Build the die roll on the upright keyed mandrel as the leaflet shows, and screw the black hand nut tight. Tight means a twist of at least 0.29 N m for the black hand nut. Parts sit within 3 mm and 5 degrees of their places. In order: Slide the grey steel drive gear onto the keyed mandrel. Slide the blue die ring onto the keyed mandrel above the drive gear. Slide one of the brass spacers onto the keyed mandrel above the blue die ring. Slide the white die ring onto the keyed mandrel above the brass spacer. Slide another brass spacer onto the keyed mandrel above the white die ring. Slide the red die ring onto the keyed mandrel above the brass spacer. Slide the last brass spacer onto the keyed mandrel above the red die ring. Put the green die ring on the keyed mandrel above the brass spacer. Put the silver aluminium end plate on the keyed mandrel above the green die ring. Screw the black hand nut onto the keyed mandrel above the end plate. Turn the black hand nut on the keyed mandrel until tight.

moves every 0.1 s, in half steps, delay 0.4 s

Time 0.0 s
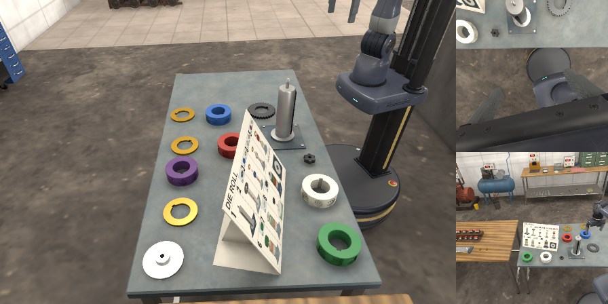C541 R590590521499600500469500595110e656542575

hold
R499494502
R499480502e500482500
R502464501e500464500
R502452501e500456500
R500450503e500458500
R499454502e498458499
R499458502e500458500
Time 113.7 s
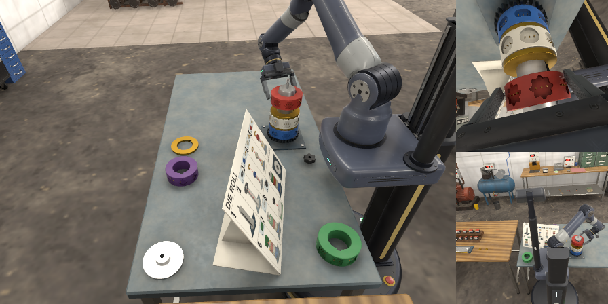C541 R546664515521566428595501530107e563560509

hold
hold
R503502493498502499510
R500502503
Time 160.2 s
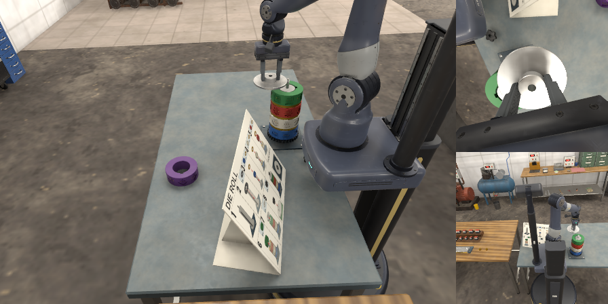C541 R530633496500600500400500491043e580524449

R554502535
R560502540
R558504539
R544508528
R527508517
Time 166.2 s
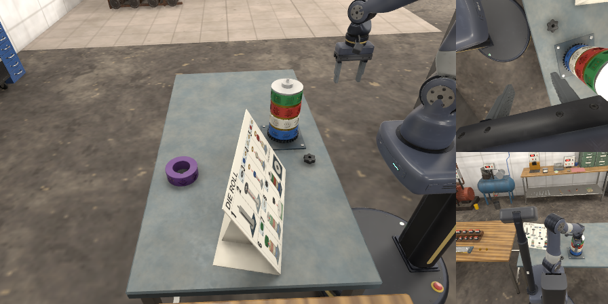C541 R599634491500600499400500496066e647524444

hold
hold
hold
R493510497
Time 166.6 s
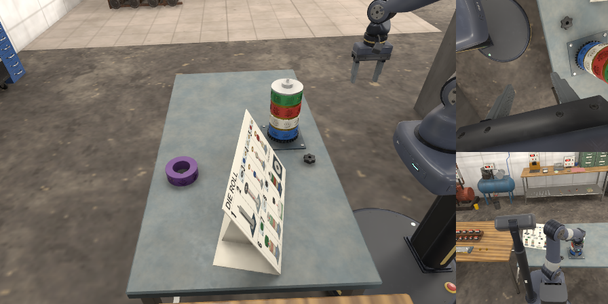C541 R611634490500600499400500496066e658524443

R482522491497500500500
R467544484
R452562480496502499500
R438578471493504499500
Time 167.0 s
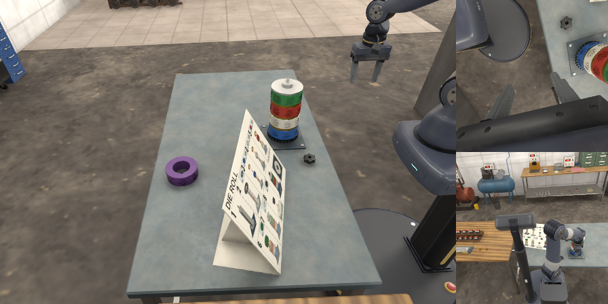C541 R610634490500600499400500496066e657524444

R429588467492504501500
R428592465494502501500
R427592467494502501500
R428592465493502502500
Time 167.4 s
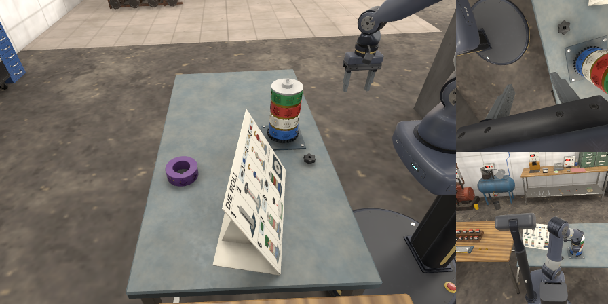C541 R601645486501600496400501497066e644527453

R429592467493502502500
R433594465499504502500
R441596465506506502500
R458582469512504502500
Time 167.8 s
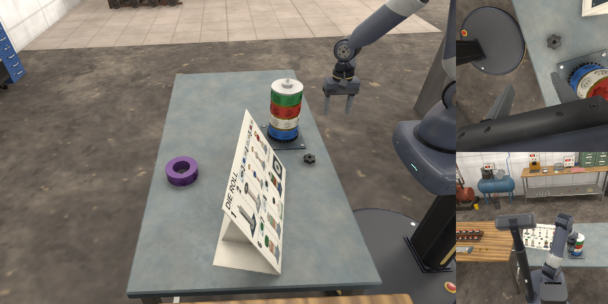C541 R587663479501600491400501499066e627534460

R476562476516504502500
R490540484514504501500
R497522490
R500508497504500501500
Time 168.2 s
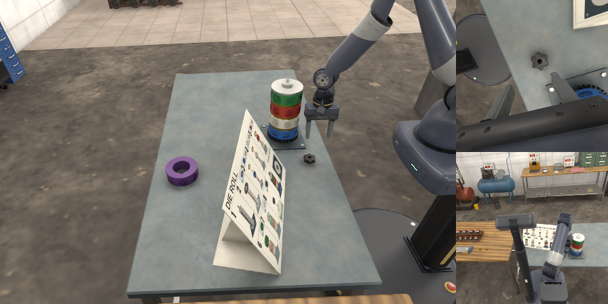C541 R573684472501600491400501501066e605548463

R501500498502500501500
hold
R502498501
hold
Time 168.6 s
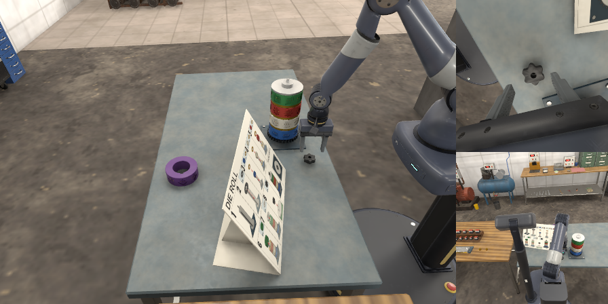C541 R570694468500600499400500504066e597555460

hold
hold
R503500502
hold
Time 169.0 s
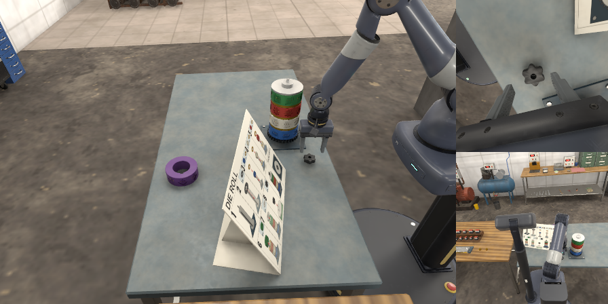C541 R570695467500600500400500504066e596555459

hold
R501498498
hold
R500510500
R496528502
R495540503
R498542503
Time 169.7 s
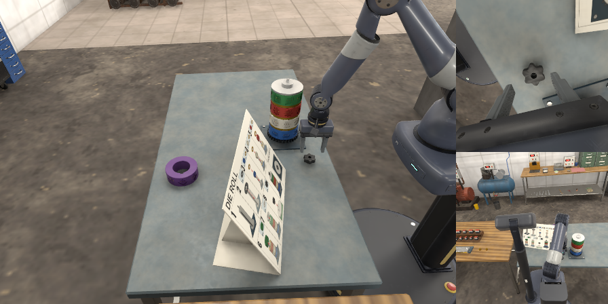C541 R570695467500600500400500504066e597555459

R500536500
R500524500
R500514500500500500460
R502506501500500500460
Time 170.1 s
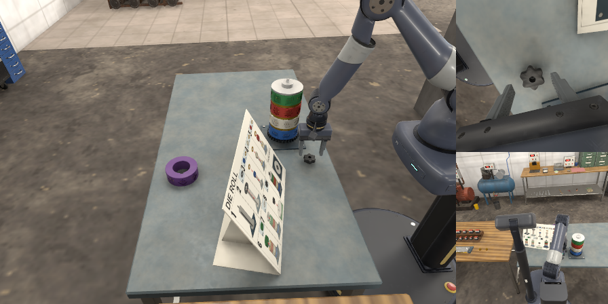C541 R569700468500600500400500504066e593560460

R503500500500500500460
R503498500500500500460
R500498500500500500460
R500498500500500500490
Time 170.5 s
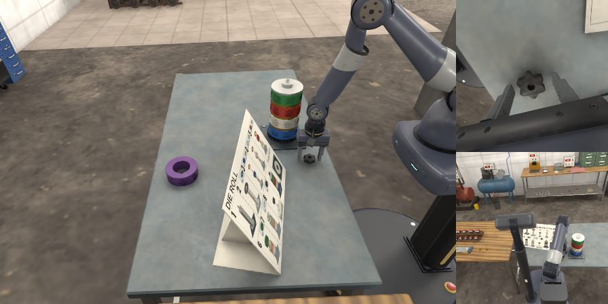C541 R569706468500600500400500504057e590565462

R503496500502500501490
R503494500502500501490
R500490500500500500500
R500484500
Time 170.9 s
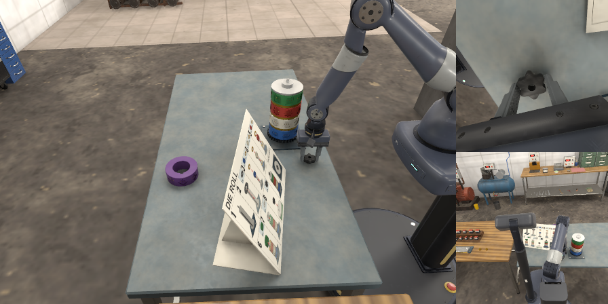C541 R569706468500600500400500504045e590565462

R502472501
R503458500
R503450500
R501450498
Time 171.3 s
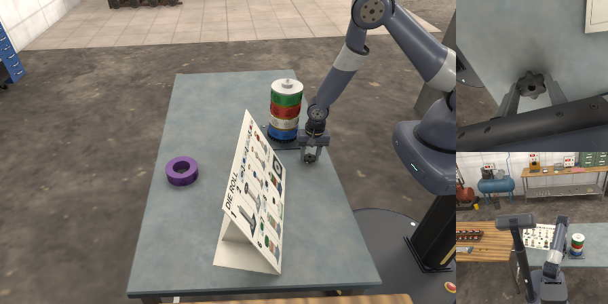C541 R569705468500600500400500504045e591563461

R503460500
R502472501
R502484501
R500492500
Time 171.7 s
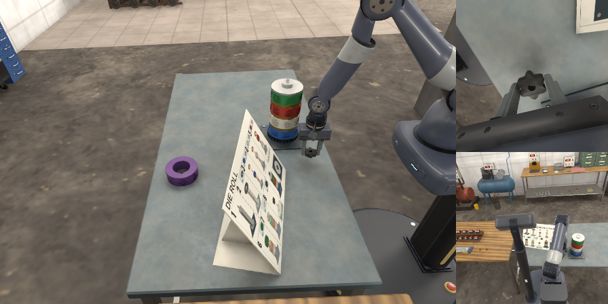C541 R569696468500600500400500504045e596555459

hold
hold
hold
R500486500
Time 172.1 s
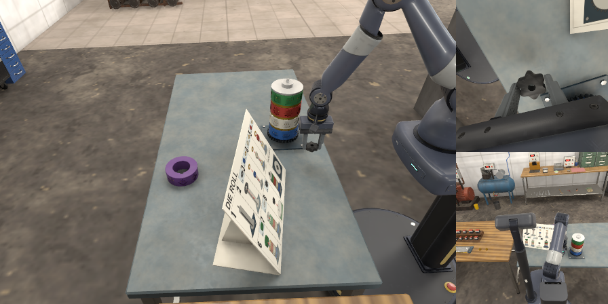C541 R569690468500600500400500504045e599552458

R499466502500498500500
R497436507497492500500
R493408515497484500500
R488386524500474500500
R485376532503466500500
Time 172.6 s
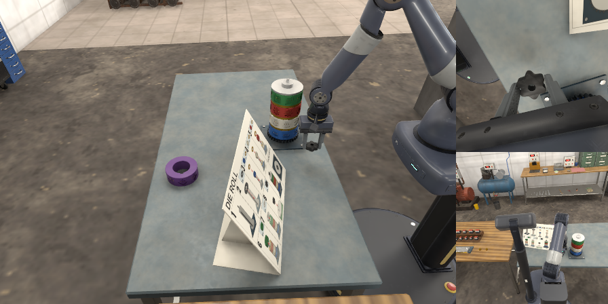C541 R569688468500600500400500504045e601550458

R484372536503462500500
R482374539502458501500
R477378545502456501500
R472386554503456500500
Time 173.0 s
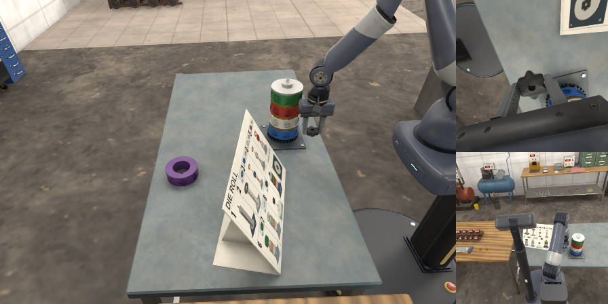C541 R566667472500600500401500489045e616538455

R460414576500458500500
R451446597500460500500
R449484602498464499500
R456510590498472499500
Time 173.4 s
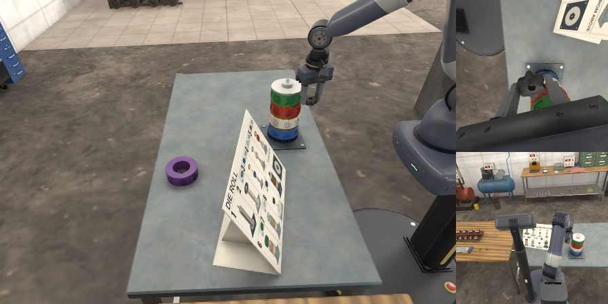C541 R562640481499600502409500458045e627532454

R470518563498482499500
R482512539500490500500
R492504517
hold
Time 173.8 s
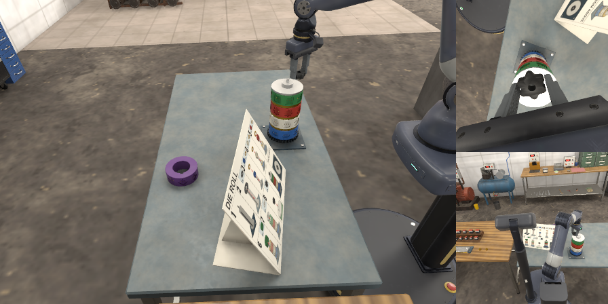C541 R552631501500600501424500435045e619539464

hold
hold
hold
hold
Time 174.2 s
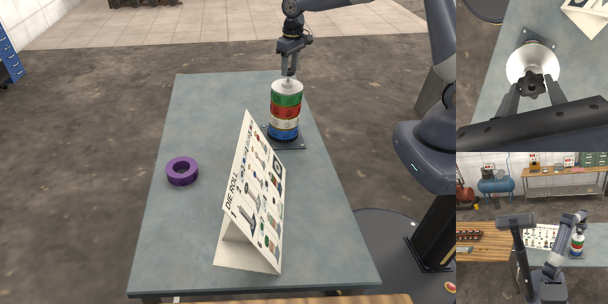C541 R548633508500600500429500430045e616542467

R501498498
hold
R501498498
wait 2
R501504498
R500510497
R498514499
R500512500
R503510500
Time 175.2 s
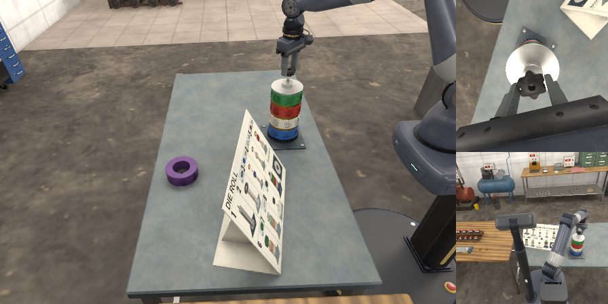C541 R548633508500600500429500430045e616542467

R503508500
R503506500
R501506498
R501508498
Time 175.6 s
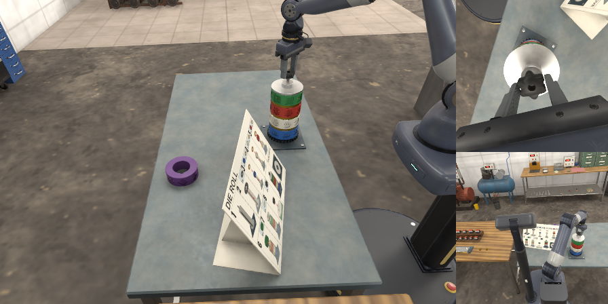C541 R548636508500600500429500430045e615543468

R501508498
hold
hold
R501506498500534500500
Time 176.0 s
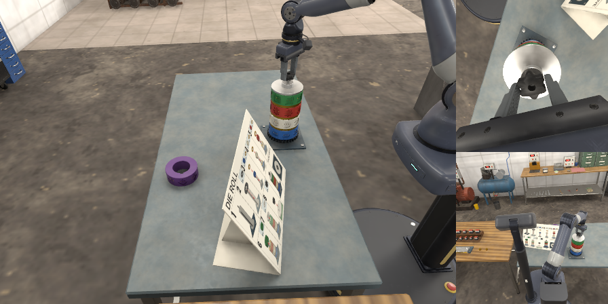C541 R548638508500600500429500430045e614543468

R501506498500572500500
R500506497500598500500
R500506497500610500500
R500506497500614500500
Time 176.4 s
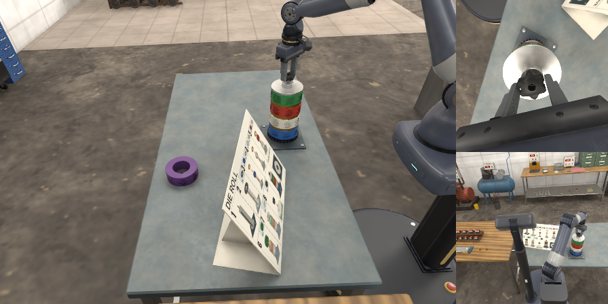C541 R548638508500600500422501437045e614543468

R500506497500616500500
R500506497500616500500
R500506497501616498500
R500506497500616497500
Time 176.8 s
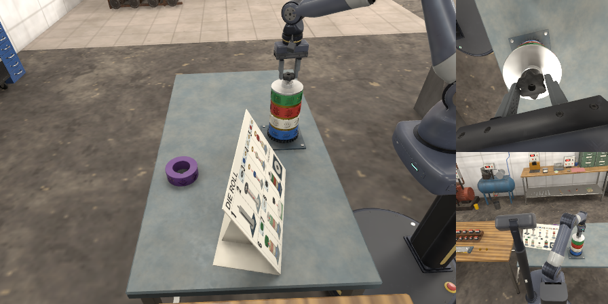C541 R548638508500600500400500499045e614543468

R500506497498616499500
R498506496500616500500
R497506498500616500500
R497506498498616499500
